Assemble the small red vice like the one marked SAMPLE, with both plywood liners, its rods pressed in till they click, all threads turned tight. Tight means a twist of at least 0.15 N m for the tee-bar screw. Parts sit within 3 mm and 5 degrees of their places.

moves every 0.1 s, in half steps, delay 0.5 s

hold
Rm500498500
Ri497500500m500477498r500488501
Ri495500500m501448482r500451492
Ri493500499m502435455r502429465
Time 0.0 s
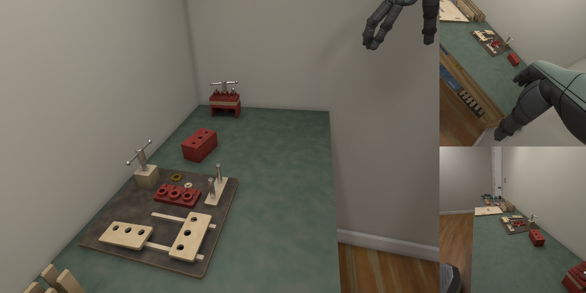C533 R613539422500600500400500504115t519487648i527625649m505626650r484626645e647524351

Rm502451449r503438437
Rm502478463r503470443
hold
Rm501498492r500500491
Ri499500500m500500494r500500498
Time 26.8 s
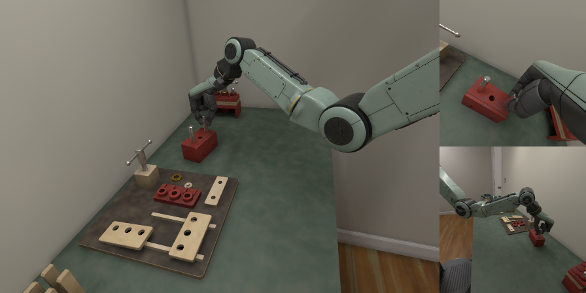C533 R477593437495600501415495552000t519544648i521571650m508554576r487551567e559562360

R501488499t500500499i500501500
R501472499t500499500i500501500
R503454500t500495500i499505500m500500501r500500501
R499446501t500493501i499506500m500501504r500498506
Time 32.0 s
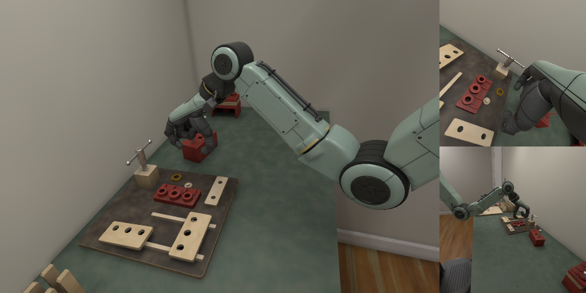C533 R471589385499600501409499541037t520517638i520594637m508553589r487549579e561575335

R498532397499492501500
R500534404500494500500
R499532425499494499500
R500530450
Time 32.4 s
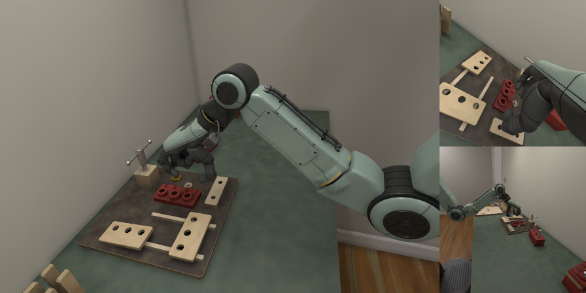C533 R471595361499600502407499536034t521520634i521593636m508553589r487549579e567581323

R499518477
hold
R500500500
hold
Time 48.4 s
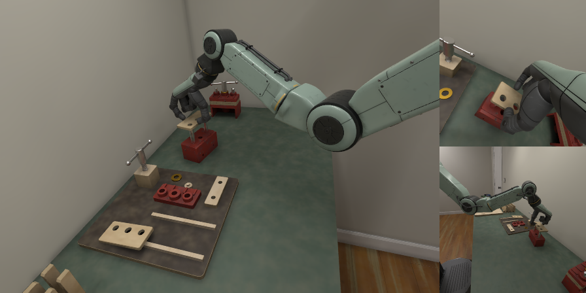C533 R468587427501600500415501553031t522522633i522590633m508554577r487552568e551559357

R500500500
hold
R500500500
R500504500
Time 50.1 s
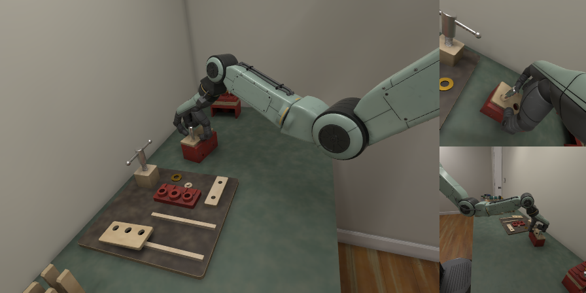C533 R468602427501600500415501553031t522522632i522590633m508554576r487552568e554562355

R500496500t499499502i500501502
R500484500t498499503i500501503
R500468497t500499502i500502502m500499502r500499502
R504444487500494500500t500499501i499501501m500499507r500498506
R510426474499488499500i499501500m500498509r500499506
R517420456499480499500t499499499i499501500m500499509r500499507
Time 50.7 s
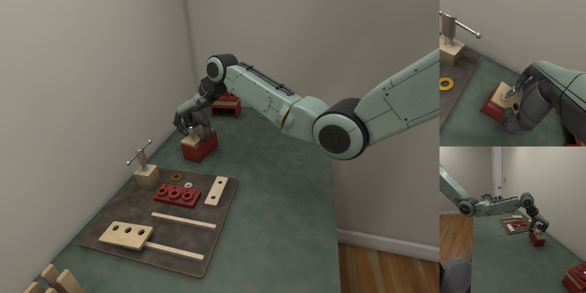C533 R468602427501600500415501553031t522522633i522590633m508554576r487552568e554562355

R522426436499470499500m500500507r500499506
R520442426497464497500r500498505
R517458423496462496500t500499500r500499503
R510470425496462496500
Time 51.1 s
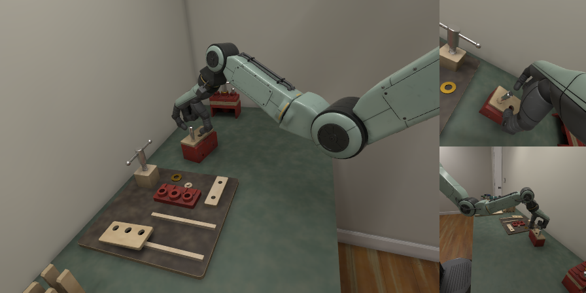C533 R468593425501600500413501550033t521520635i521592636m508553580r487550572e553562355

R506478426496462496500
R502482428496462499500
R498486429496462499500
R493490431494462497500
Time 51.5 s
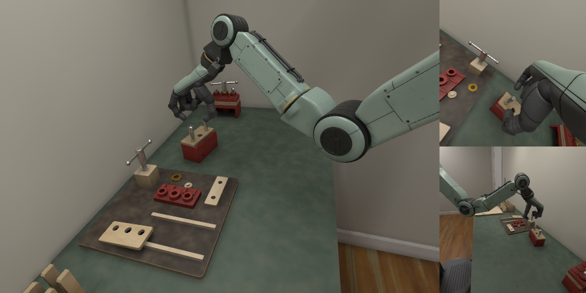C533 R473578411502600500404502529034t520520634i521593636m508552589r487549579e554563354

R489494432494462497500
R484496435496462499500m500500501
R481498436496462499500
R478500438496464499500
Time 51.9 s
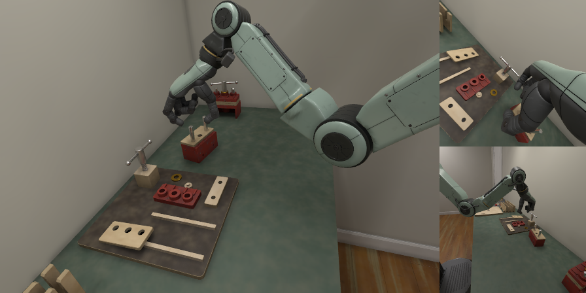C533 R474574395503600500400503501034t521519635i521593636m508552589r487548579e554564351

R475504439496464499500
R471506440496462499500
R467506442496462499500
R461508445496464499500
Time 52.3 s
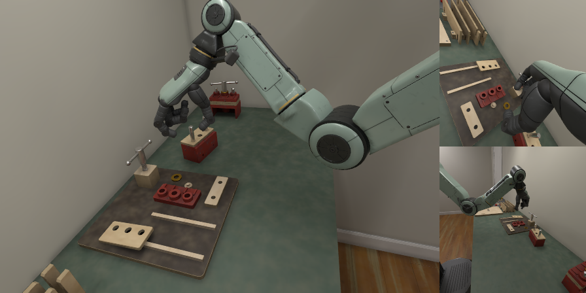C533 R472572382505600499403504476034t521519635i521593636m508552589r487548579e551563349

R459510445496464499500
R454514446494464500500
R450516448496464502500
R447518451497466500500
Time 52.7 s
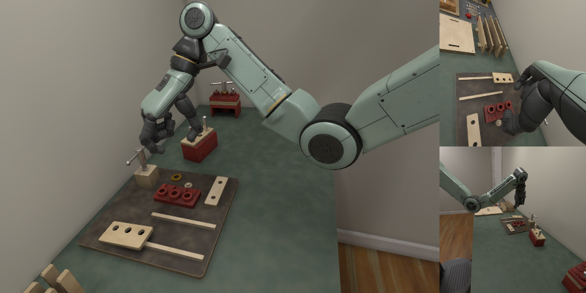C533 R467573368506600498414505449034t521519635i521593636m508552590r487548579e545561347

R446518455497466500500
R451520462496470502500
R457520470496476502500
R458520475497480500500
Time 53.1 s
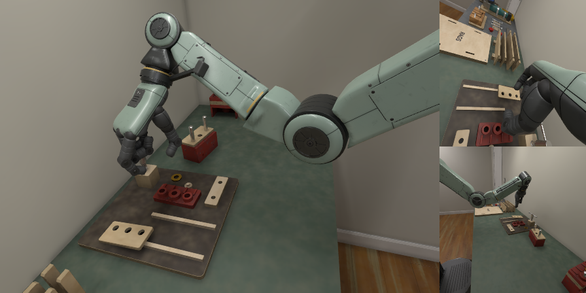C533 R457575356508600497432503427034t521519635i521593636m508552590r487549579e536555344

R463524479499482501500
R468530481499486501500
R480528487499490501500
hold
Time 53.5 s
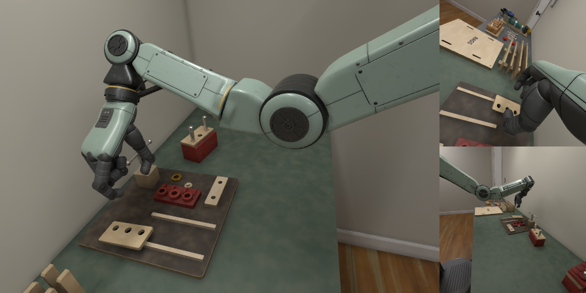C533 R445580345510599496455501411034t521519635i521593636m508552590r487549580e525544342

hold
hold
R500500500
R499506499
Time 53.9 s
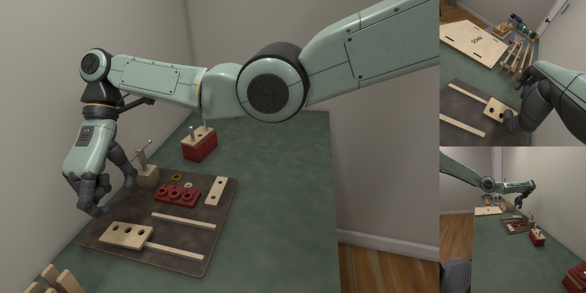C533 R438585341511599496466500406034t521519635i521593636m508552590r487549580e516531341

R500516500e500516500
R500530500e500534500
R500544500e500544500
R500552500e500542500
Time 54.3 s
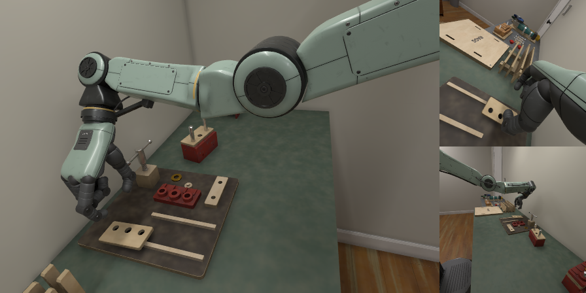C533 R437587340510599496468499405034t521519635i521593636m508552590r487549580e515529341

R500548500e500540500
R500542500e500540500
R500536500e500540500
R500526500e500540500
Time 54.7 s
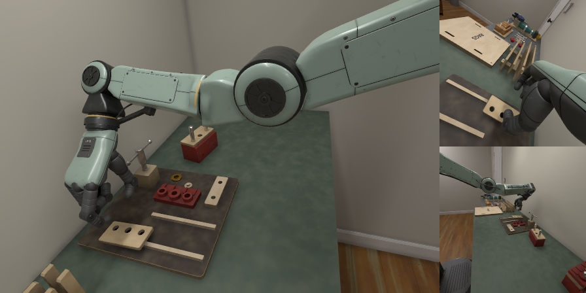C533 R437592340510599496468499405034t521519635i521593636m508552590r487549580e515533341

Re500524500
hold
hold
hold
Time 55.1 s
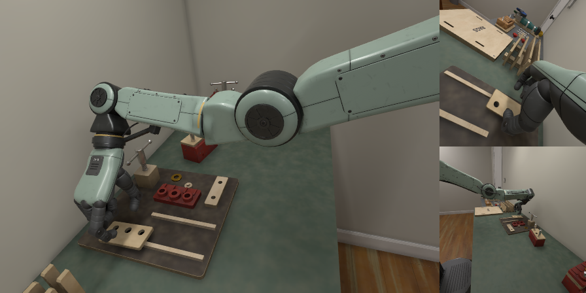C533 R437603340510599496468499405034t521519635i521593636m508552590r487549580e515542341

hold
R503510500
R503520500
R506526500
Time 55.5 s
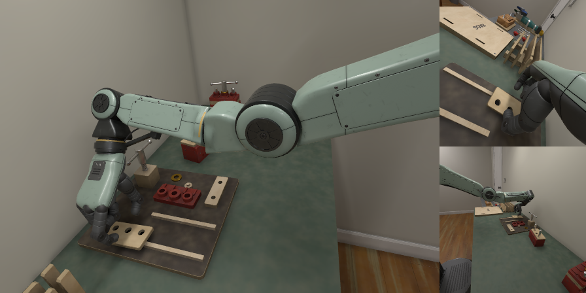C533 R436605340510599496468499405034t521519635i521593636m508552590r487549580e515547341

R506528500499502499500
R504526498
R501518499
R501510499
